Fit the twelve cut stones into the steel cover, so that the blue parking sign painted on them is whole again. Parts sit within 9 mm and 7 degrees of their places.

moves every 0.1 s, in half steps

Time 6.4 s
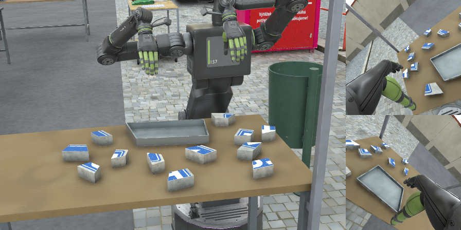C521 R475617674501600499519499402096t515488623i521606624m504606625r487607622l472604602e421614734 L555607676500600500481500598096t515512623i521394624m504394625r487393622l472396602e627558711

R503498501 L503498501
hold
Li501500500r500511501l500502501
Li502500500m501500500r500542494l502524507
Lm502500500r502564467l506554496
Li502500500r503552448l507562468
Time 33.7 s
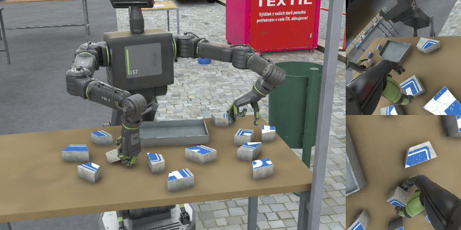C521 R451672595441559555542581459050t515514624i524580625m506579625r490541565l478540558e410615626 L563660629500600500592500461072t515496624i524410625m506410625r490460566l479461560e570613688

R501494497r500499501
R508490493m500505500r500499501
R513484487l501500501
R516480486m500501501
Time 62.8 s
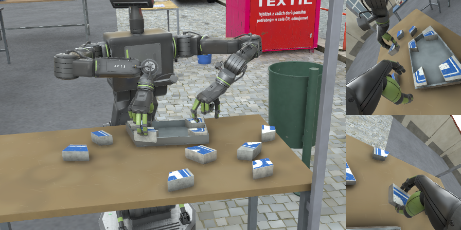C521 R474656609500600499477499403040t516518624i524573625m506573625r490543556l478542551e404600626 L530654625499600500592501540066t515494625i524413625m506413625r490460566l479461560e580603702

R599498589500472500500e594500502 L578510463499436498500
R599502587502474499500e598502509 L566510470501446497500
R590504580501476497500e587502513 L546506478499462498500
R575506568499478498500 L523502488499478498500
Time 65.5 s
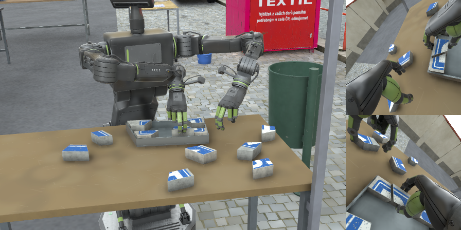C521 R504668635499600491504491400040t515518624i524573625m506574625r490543556l478542551e435606630 L546656617500600500565500576066t515494625i524413625m506413625r490460566l479461560e582602706

R499514503492500501500 Le499498496
R499506503496500499500
R499500503
R498502501
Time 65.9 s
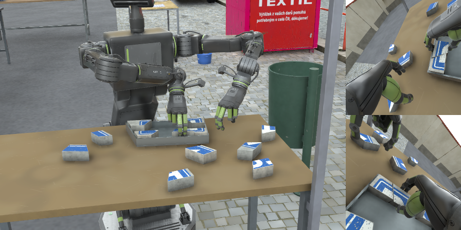C521 R504670635499599489504489401040t515518624i524573625m506574625r490543556l478542551e437606631 L546656617500600500565500576066t515494625i524413625m506413625r490460566l479461560e582602706

hold
L497496503
hold
R497498503t502522495i498489498m500489497
R498498501t501508499i499496499m500496499
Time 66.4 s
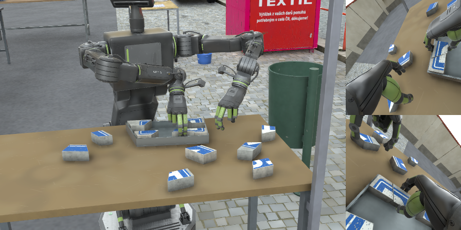C521 R504670635499599489504489401040t515518624i524573625m506574626r490543556l478542551e437606631 L545656617500600500565500576066t515494625i524413625m506413625r490460566l479461560e582602706

R497498499t500499500i500501500m500501500
R498498494t500497500i501503500m500503500
R497498492t500495500i501505500m500505500
Rt500493500i500508500m500508500r500498503l500499501
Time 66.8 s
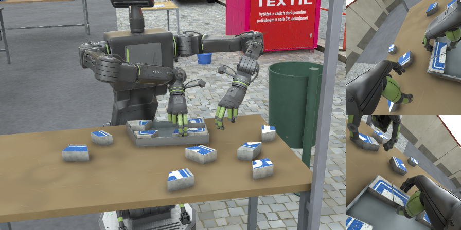C521 R505670634499599489504489401047t515515624i525577625m507577626r490543556l478542551e437606631 L546656617500600500565500576066t515494625i524413625m506413625r490460566l479461560e582602706

R497494499t500494500i499506500m500506500r500497504l501498505
R498486501t500498500i499503500m500503500r500498506l500499504
R496478501502500499500t500501500l500499503
R496462501508500499500r500500503l500500502
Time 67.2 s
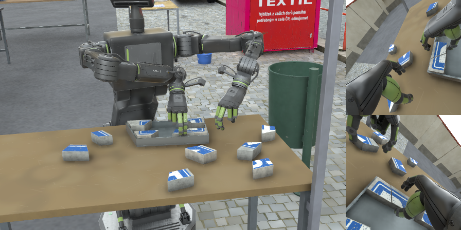C521 R504668633499599489504489401057t515510624i524582625m507583626r490540562l478540555e436605631 L546656617500600500565500576066t515494625i524413625m506413625r490460566l479461560e582602706

R497450499515500499500r500500502
R497458499515500499500r500500502l501500502
R498474501512500498500r500500502
R498488501r500500502l500500502
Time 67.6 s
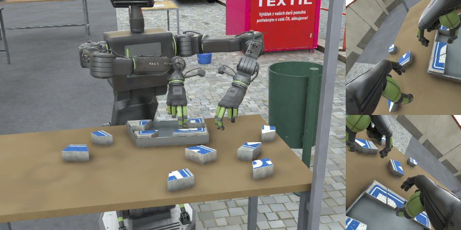C521 R504660633500600499504499400056t515511624i524582625m507582626r490540564l479540558e432602630 L545656617500600500565500576066t515494625i524413625m506413625r490460566l479461560e582602706

hold
R498498501
hold
Rl501499501 B500501499
B497508489
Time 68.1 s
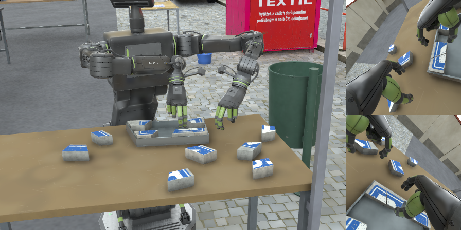C521 R504659633500600500504500400056t515511624i524582625m507582626r490540566l478539559e432602630 L545656617500600500565500576066t515494625i524413625m506413625r490460566l479461560e582602706

B494520472
B490533454
B489539445
B489539447
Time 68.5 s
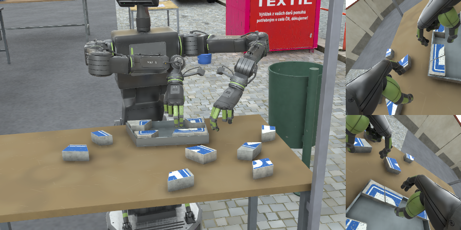C521 R502659635500600500492500400056t515511624i524582625m507582626r490540566l479539560e430602640 L541656615500600500574500567066t515494625i524413625m506413625r490460566l479461560e588602699

B491531458
B494518475
hold
hold
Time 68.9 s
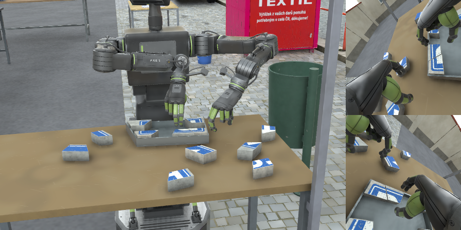C521 R503659637500600500484499401056t515511624i524582625m507582626r490540566l479539560e430602648 L540656613499600500579501561066t515494625i524413625m506413625r490460566l479461560e592602692

hold
hold
hold
hold
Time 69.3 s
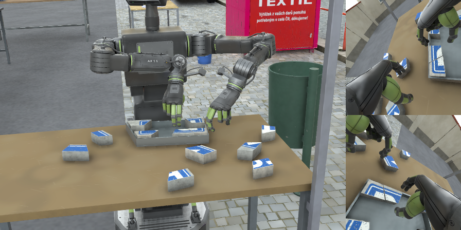C521 R502659637500600500484500401056t515511624i524582625m507582626r490540566l479539560e430602648 L539656613500600500579500561066t515494625i524413625m506413625r490460566l479461560e592602693

hold
hold
hold
hold
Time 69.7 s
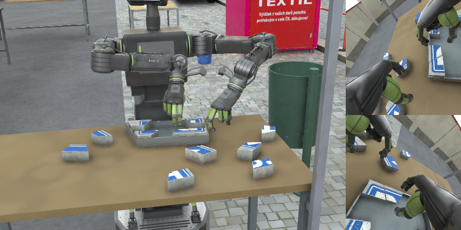C521 R502659637500600500484500401056t515511624i524582625m507582626r490540566l479539560e430602648 L539656613500600500579500561066t515494625i524413625m506413625r490460566l479461560e592602693

R492496501t500492500i500508500m500508500 L492496496500498500500t500503500i500497500m500497500
R482492497 L482496485500496500500
R451486487 L459498459500490500500
R420484476500498500500 L435502437500486500500
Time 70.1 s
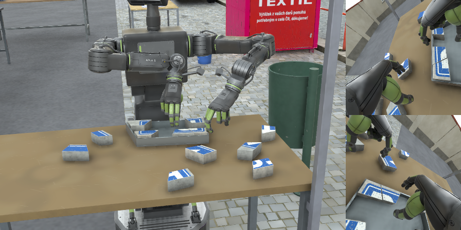C521 R497658636500600499484499401070t515504625i524590625m507590626r490540566l479539560e425601648 L535656609499600500577500564071t515496625i524410626m506410625r490460566l479461560e589601689

R389482465 L423508427499484498500
R371482461502496499500e367486517 L428514429499484498500e425500439
R365484461502496499500e357486533 L450514451499488498500
R365486461500496500500 L475508475497492499500
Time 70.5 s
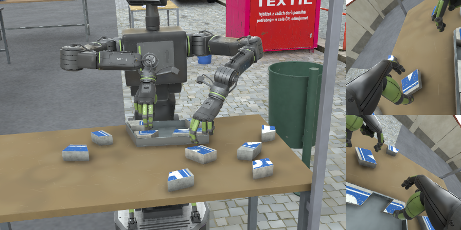C521 R471655626501600500487500401072t515504624i524590625m507590626r490540566l479539560e397598652 L521659594500600501570499572071t515496625i524410625m506410625r490460566l479461560e574601676

R366492460 L494504494498496501500
R368496458501498502500 L500498500
R366504458503496501500e392512574 L501498502
R365508457e402512579
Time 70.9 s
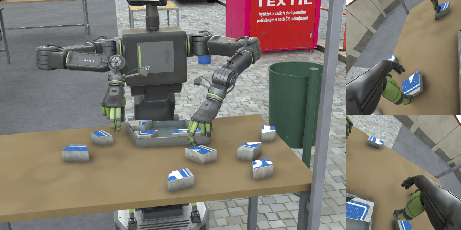C521 R442654617500600500489500401072t515503624i524590625m507590626r490540566l479539560e371601666 L520660593500600500569500573071t515496625i524410625m506410625r490460566l479461560e573602675

R365514457500498500500e417518579
R370518459500496500500e434520573
R387520464e454518558
R411518473e468516542
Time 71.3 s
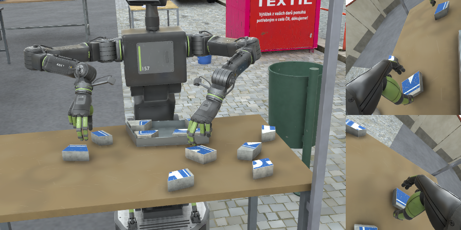C521 R415658608501600500492500400072t515503624i524590625m507590626r490540566l479539560e356605681 L519660593500600500569500573071t515496625i524410625m506410625r490460566l479461560e573602675

R444510483e483506525
R472504492498498501500
hold
R501496502
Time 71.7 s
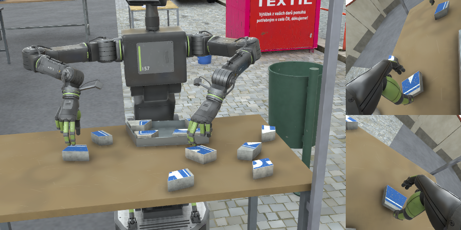C521 R406660605500600500493500400072t515503624i524590625m507590626r490540566l479539560e353606685 L520660593500600500569500573071t515496625i524410625m506410625r490460566l479461560e573602675

hold
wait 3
R505498503 L505498503
R507498502
hold
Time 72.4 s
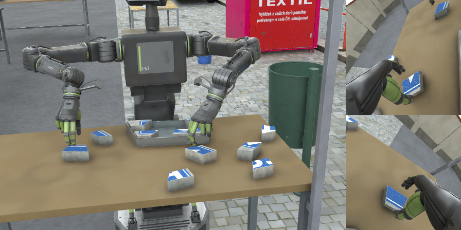C521 R407660605500600500493500400072t515503624i524590625m507590626r490540566l479539560e354606685 L520660593500600500569500573071t515496625i524410625m506410625r490460566l479461560e573602675

hold
hold
R501502502
R501512502500502500500
R500526500
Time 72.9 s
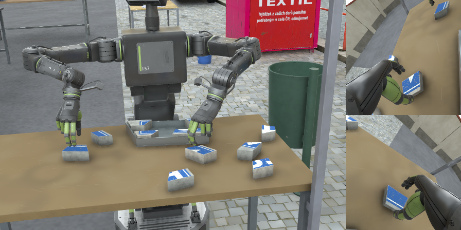C521 R407662605500600500492500400072t515503624i524590625m507590626r490540566l479539560e354606684 L520660593500600500569500573071t515496625i524410625m506410625r490460566l479461560e573602675

R500536500
R501538502
R501534502t500506500i500494500m500494500
R501520502t500512500i500488500m500488500
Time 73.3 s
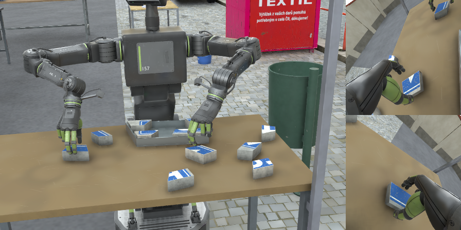C521 R407670604500600500492500400070t515504624i524589625m507589626r490540566l479539560e354608684 L520660593500600500569500573071t515496625i524410625m506410625r490460566l479461560e573602675

R501508504i500488500m500488500
Rt500510500i500490500m500493500
Rt501506500i500498500m500498499l500500499
Rt502518498i499494499m499493498r500500497l500500498
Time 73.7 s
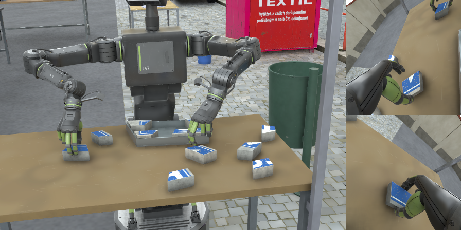C521 R407671604500600500492500400054t515511625i524581626m507581626r490540566l479539559e354609684 L520660593500600500569500573071t515496625i524410625m506410625r490460566l479461560e573602675

Rt503528494i499489498m499488496l501500497
Rt502528494i499487498r500500497
Rt502530494i499484498m500484496r500500497l501501497
Rr500500497
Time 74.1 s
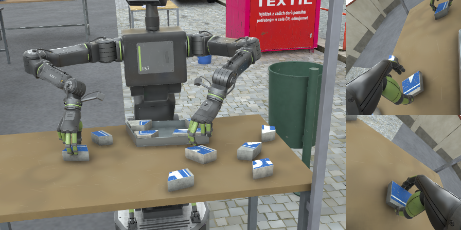C521 R407671604500600500492500400052t515513624i524581625m506581625r490540562l479539556e354609684 L520660593500600500569500573071t515496625i524410625m506410625r490460566l479461560e573602675

Rl500500498
R503496501r500500497l500500498
R503488503
R506476504r500501497l500501498
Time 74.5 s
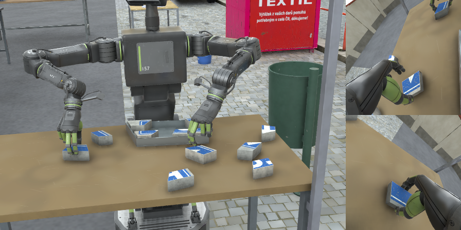C521 R407671605500600500492500400052t515513624i524580625m507580625r491540559l479540553e354609684 L520660593500600500569500573071t515496625i524410625m506410625r490460566l479461560e573602675

R518454511
R537436521
R566428539498498501500r499501499l500501499
R589436552500496500500e523476469
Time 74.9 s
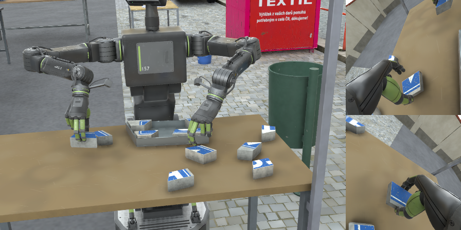C521 R417658611500600499493499400052t515513624i524580625m507580625r490541557l479541552e355606682 L520660593500600500569500573071t515496625i524410625m506410625r490460566l479461560e574602675

R603460561500494500500e536474456
R608482563r500501499l500501499e544480447
R609494567501496502500e557488437
R610494564500496500500e568488433
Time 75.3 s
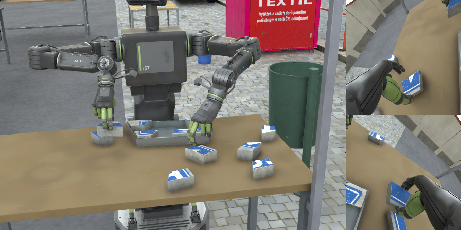C521 R440655624500600499496499400052t515513624i524580625m507580625r490542556l478542551e364602672 L520659593500600500569500573071t515496625i524410625m506410625r490460566l479461560e573602675

R610496564500496500500e582488430
R609496567500496500500e595488432
R609492567500494500500e603490436
R608494565e618492442
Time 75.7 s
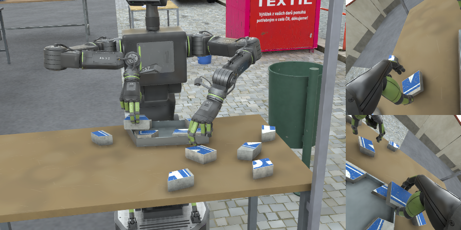C521 R463655638500600499499499400052t515513624i524580625m507580625r490542556l478542551e384599657 L520660593500600500569500573071t515496625i524410625m506410625r490460566l479461560e573602675

R608496565500496500500e625492450
R608498565500496500500e630496461
R608500565500494500500e632502473
R606502564499494498500e630504486
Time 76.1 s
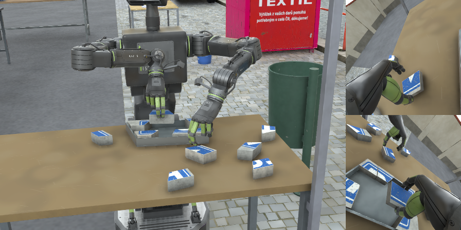C521 R487656652499600500503500400052t515513624i524580625m507580625r490542556l478542551e412599648 L520660593500600500569500573071t515496625i524410625m506410625r490460566l479461560e573602675

R591504556499496498500e613496498
R572504545e591476507
R543502528500498500500e558476510
R520498515
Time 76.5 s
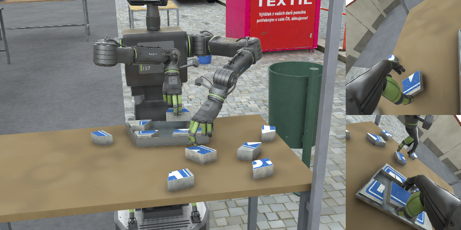C521 R501658660499600500504500400052t515513624i524580625m507580625r490542556l478542551e433596649 L521660593500600500569500573071t515496625i524410625m506410625r490460566l479461560e573602675

R504498505
hold
hold
hold
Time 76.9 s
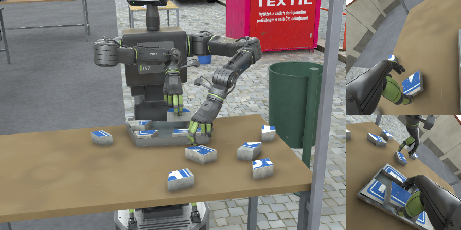C521 R501658660500600500504500400052t515513624i524580625m507580625r490542556l478542551e434596649 L520660593500600500569500573071t515496625i524410625m506410625r490460566l479461560e573602675

hold
hold
R496496501
R494496502
R494496502
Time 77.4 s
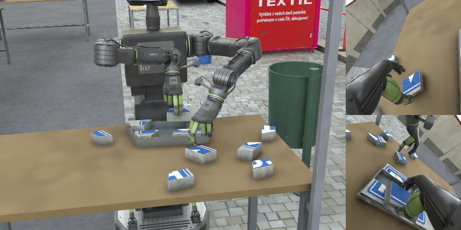C521 R501658660500600500504500400052t515513624i524580625m507580625r490542556l478542551e433596649 L521660593500600500569500573071t515496625i524410625m506410625r490460566l479461560e573602675

hold
hold
R498496501 L499504503
R498500501501500497500 L497512503
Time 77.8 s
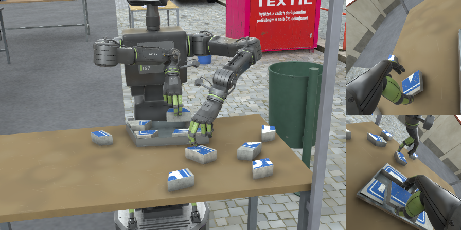C521 R500658660500600500504500400052t515513624i524580625m507580625r490542556l478542551e433596649 L521661593500600500569500573071t515496625i524410625m506410625r490460566l479461560e573602675

R498508501 L497526503
R496514501501500497500 L495538504
R497522503 L496540501499498498500
R499526503504500499500 L498532501t500495500i500505500m500506500
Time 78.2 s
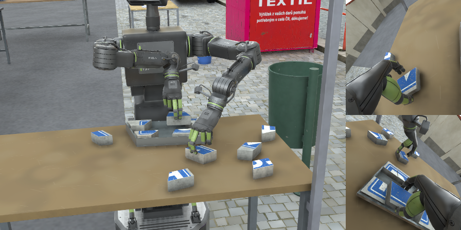C521 R500663660501600501504501400052t515513624i524580625m507580625r490542556l478542551e433599649 L520669593500600500568500573071t515496625i524410625m506410625r490460566l479461560e573606675

R499526503506498500500 L497520503t500489500i500512500m500512500
R496522501506500500500 L499508503t500489500m500512500
R496518501504500499500 Lt500490500i500510500m500510500
R499514503504500499500 Lt500497500i500501500m500501500
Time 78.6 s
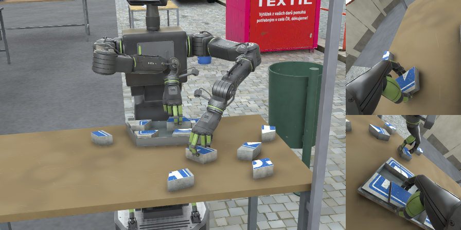C521 R500668660502600505505505400052t515513624i524580625m507580625r490542556l478542551e432603648 L520671593500600500568500573054t515489625i524420626m506420625r490460566l479461560e573608675

R499506503 Lt501485498i499505499m500505498r500500497l500500498
R499500503 Lt502473495i499510498m500510497
R498498501 Lt502471494i499512498m500512497r500500497l501500497
L497498503t502470494i499516498m499516497r500500497
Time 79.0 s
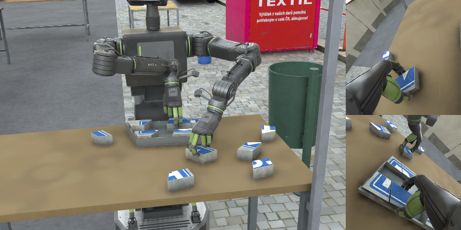C521 R501670660502600506505506400052t515513624i524580625m507580625r490542556l478542551e432604648 L521671593500600500568500573052t515487624i524419625m507419625r490460563l479461557e573608675

Lr500500497l501499498
Lr500500497l501500498
Lr500500497l500500498
Rt502530493m499486497r500501500
L496498501r500499497l500500498
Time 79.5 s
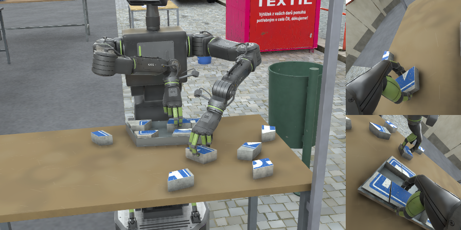C521 R500670660502600506505506400052t515513624i524580625m507580625r490543556l478542551e431604648 L520671593500600500568500573052t515487625i524420625m506420625r490460559l479460554e573608675

L494498502
Ll500499498
hold
Lr499499499l500499498
hold
R499498503t501515498i499492499m500492499
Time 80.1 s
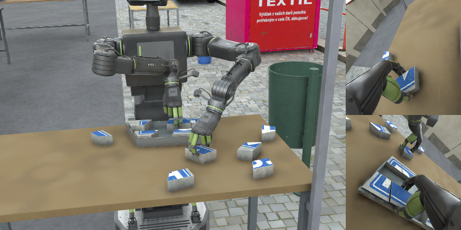C521 R500670660502600506505506400052t515513624i524580625m506581625r490543556l478542551e431604648 L520671593500600500568500573052t515487625i524420625m506420625r490458557l478459551e573608675

R497500505t500500501i500499500m500499500 Lt501470494r500499499l500499499
R498498507t500498500i500502500m500502500
R498498507t500497500i500504500m500504500
R498496507t500492499i500509500m500509500r500499502l500499501
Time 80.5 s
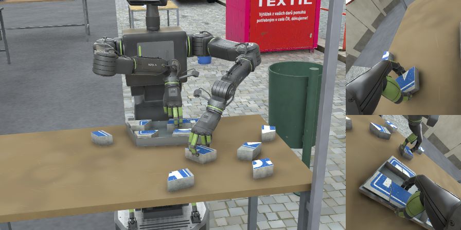C521 R501670661502600506505506400059t515510625i524584626m506584626r490543556l478542551e432604648 L520671593500600500568500573052t515487625i524420625m506420625r490458556l478458550e573608675

R497496505t500493500i500509500m500509500r500500504l500500503
R496490501t500496500i500504500m500504500r500499504l500499504
R496484501i500499500m500499500r500498506l501497504
R489468499500494500500t500505500i500496500m500495500r500498507l501498506e481472500
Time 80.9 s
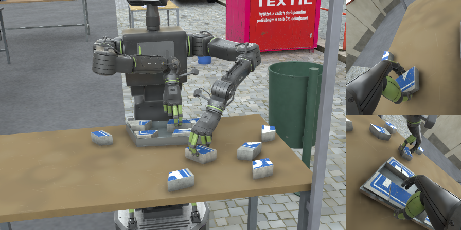C521 R500667662502600506505506400069t515505624i524589626m506589626r490541562l478539556e432604648 L520671593500600500568500573052t515487625i524420625m506420625r490458556l478458550e573608675

R477450495500482500500i500496500m500495500
R458444489500466500500t500501500i500501500m500500499
R437456483498450501500t501507500i499496500m500496499r499500500 Le497496499
R422472480498438501500t500501500i500497500m500498500 L496494501
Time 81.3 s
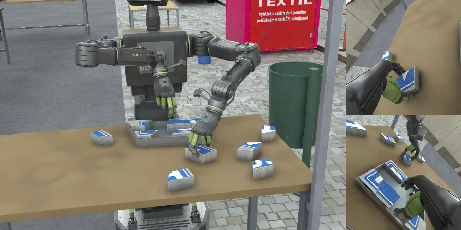C521 R490657658500600505534505406060t515510625i524586626m506585625r490540566l479539559e415596649 L520671593501600500568500573052t515487625i524420625m506420625r490458556l478458550e573607675

R414482476500430500500t501509500i500495500m500494500r500500499l500500499 L497486503
R412490477500426500500t500498500i500499500m500500501r501500500l500499500 L489468512500496500500
R412490477500426500500m500501500 L482444527498490501500
R415492480500430500500i500501500r500500501l500500501e370506579 L470430548498484501500e514434516
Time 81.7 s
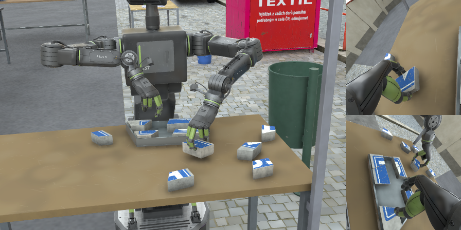C521 R471655652497600504577505437058t515510625i524583626m506584626r491540566l478539559e380597659 L517664597500600500564500577052t515487625i524420625m506420625r490458556l478458550e574603676

R424494481499436498500e402506573 L460434568500478500500e510418522
R432496480499440498500 L451446580500474500500
R434498478499442498500 L448464585500470500500
R433502476499442498500 L446484590503468501500e498476507
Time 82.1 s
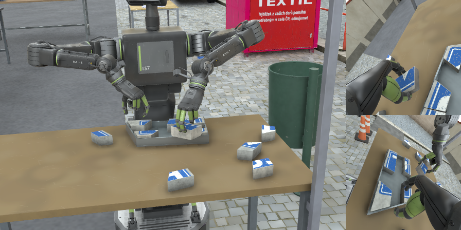C521 R456655647498600502597503475060t515509625i524584626m506584625r490540566l478539560e363599673 L506655614501600500548500588052t515487625i524420625m506420625r490458556l478458550e576586681

R429504477497440499500e470544529 L439492596503466501500e499510496
R423506477500432500500e477546520 L432492607500462500500
R414508476500426500500 L427494617498458501500
R413508474499424498500 L422496621498458501500
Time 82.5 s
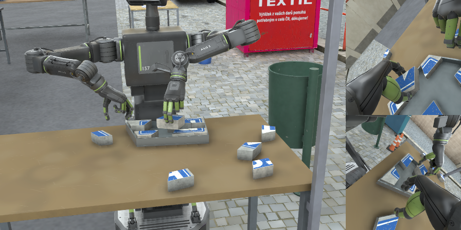C521 R439657641499600500597501524060t515509625i524584626m506584625r490540566l478539560e358607678 L492655637500600499522501598052t515487625i524420625m506420625r490458556l478458550e571585678

R416512477501428497500 L427502615500460500500
R430514479501436497500 L438504599502464499500e399488458
R446512482500450500500 L454506577503472501500e410490471
R470508491499468503500 L474502547503484501500
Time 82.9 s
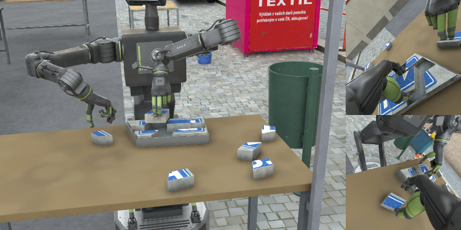C521 R424660636501600500579499561060t515509625i524584626m506584625r490540566l478539560e360610676 L479657656500600499499501600052t515487625i524420625m506420625r490458556l478458550e552583670

R489502497499484503500 L489500525502492499500
R498498501
hold
hold
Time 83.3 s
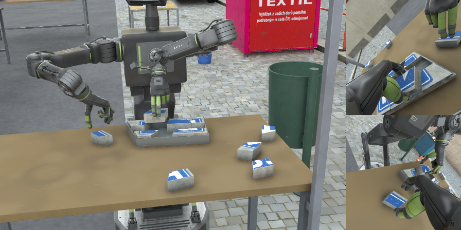C521 R423660636500600499576500565060t515509625i524584626m506584625r490540566l478539560e360610675 L478658658500600500497500600052t515487625i524420625m506420625r490458556l478458550e548583669

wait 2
R503498503
R505498503 L505494503
R505498503
hold
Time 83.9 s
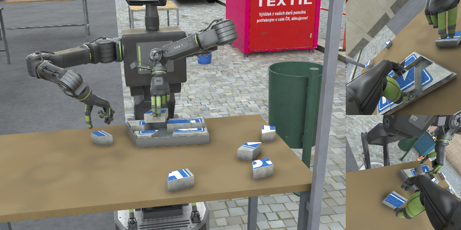C521 R424660636500600499576500565060t515509625i524584626m506584625r490540566l478539560e361610675 L478657658500600500497500600052t515487625i524420625m506420625r490458556l478458550e548583669

hold
R503504501 L501498502498498501500
R503514501 L501500502497498499500
R503528501501498502500 L499508503497498499500
